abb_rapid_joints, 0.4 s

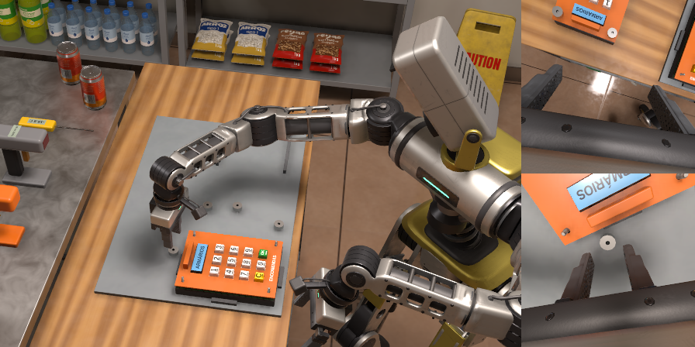R joints 74 47 -62 62 -107 98 -112, 545 -388 80, 0 0 -100, 84 54 0, 39. L joints 108 30 -94 88 -83 72 -160, 540 64 234, 33 -27 -90, -64 -77 0, 110. Torso joints 412. Base. Camera 1146 654 1472, -45 -55 -70, -79 61 3
T_ROB_R: MoveAbsJ [73.7,46.6,-62.5,61.8,-107.2,98.2,-111.7], vmax, fine, tool0;
T_ROB_R: g_MoveTo 38.7;
T_ROB_L: MoveAbsJ [108.1,30.2,-93.7,88.3,-82.9,71.7,-160.2], vmax, fine, tool0;
T_ROB_L: g_MoveTo 110.0;
Set_torso [412.3];
Set_base [0.0,0.0,0.0];

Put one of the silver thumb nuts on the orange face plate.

T_ROB_R: MoveAbsJ [71.4,46.4,-62.9,61.4,-107.5,95.5,-111.7], vmax, fine, tool0;
Set_base [-0.3,0.0,0.0];
